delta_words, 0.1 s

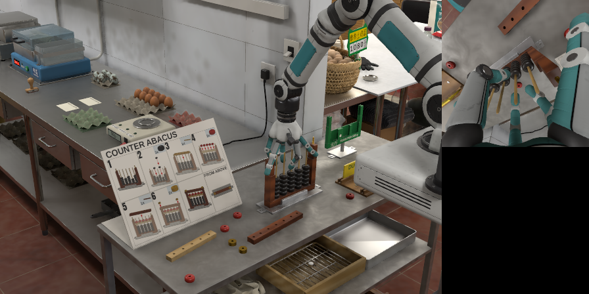R 202 839 1734, 0 100 0, -63 0 78, 40, tips 0 -28 146, 111 -36 131, 16 23 147, -16 22 146, -108 -35 134. Base. Camera 987, 0 41 91, 100 0 0

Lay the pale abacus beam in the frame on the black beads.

R left 8 up 42 near 7 tipaway 0 open 1t500500500i501500499m500500500r500500500l498499498
